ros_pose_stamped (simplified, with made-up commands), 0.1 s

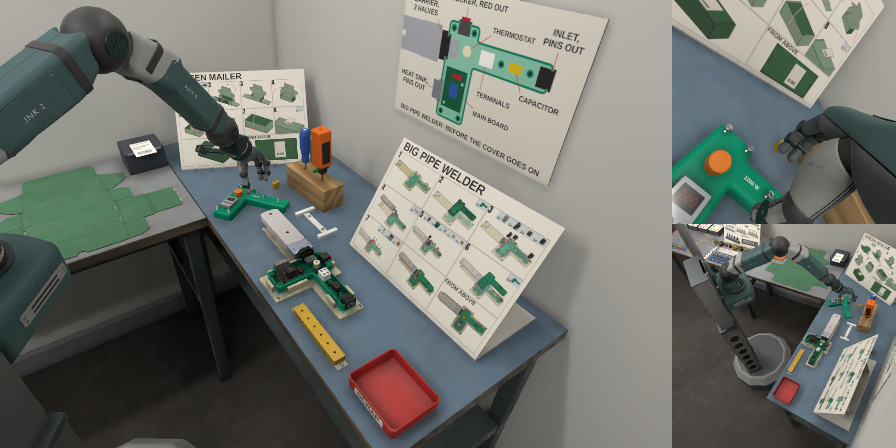R 669 -298 868, -3 -8 -100, 94 -35 0, 61, tips 16 9 124, 21 85 126, 4 84 125. Base. Camera -374 -524 1520, 80 0 -61, 1 -100 1
pose: {position: {x: 0.6686, y: -0.2984, z: 0.8682}, orientation: {x: 0.822, y: 0.568, z: -0.034, w: 0.023}}
gripper: {position: 0.0606}
thumb: {thumb_x: 0.0155, thumb_y: 0.0088, thumb_z: 0.1243}
index: {index_x: 0.0209, index_y: 0.0848, index_z: 0.1256}
middle: {middle_x: 0.0038, middle_y: 0.0839, middle_z: 0.1254}
base: {forward: 0.0000, left: 0.0000, turn_left: 0.000}

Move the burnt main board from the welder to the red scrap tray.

pose: {position: {x: 0.6687, y: -0.2984, z: 0.8681}, orientation: {x: 0.822, y: 0.568, z: -0.035, w: 0.023}}
gripper: {position: 0.0646}
thumb: {thumb_x: 0.0155, thumb_y: -0.0066, thumb_z: 0.1239}
index: {index_x: 0.0168, index_y: 0.1008, index_z: 0.1252}
middle: {middle_x: 0.0053, middle_y: 0.0505, middle_z: 0.0971}
